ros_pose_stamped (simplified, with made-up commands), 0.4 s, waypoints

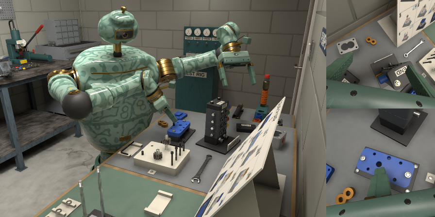R 371 143 79, 22 54 -81, 93 -37 0, 0. L 519 340 245, 56 -14 -82, -23 -97 1, 110. Base. Camera 1229 -371 506, -82 44 -35, 48 88 0
right_pose: {position: {x: 0.3712, y: 0.1425, z: 0.0792}, orientation: {x: -0.788, y: -0.535, z: -0.254, w: 0.170}}
right_gripper: {position: 0.0000}
left_pose: {position: {x: 0.5194, y: 0.3401, z: 0.2450}, orientation: {x: 0.947, y: -0.110, z: 0.301, w: 0.039}}
left_gripper: {position: 0.1100}
base: {forward: 0.0000, left: 0.0000, turn_left: 0.000}

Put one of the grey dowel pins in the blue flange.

right_pose: {position: {x: 0.3712, y: 0.1427, z: 0.0657}, orientation: {x: -0.790, y: -0.535, z: -0.247, w: 0.169}}
left_pose: {position: {x: 0.5205, y: 0.3406, z: 0.2443}, orientation: {x: 0.947, y: -0.110, z: 0.300, w: 0.039}}
base: {forward: 0.0001, left: 0.0000, turn_left: 0.000}
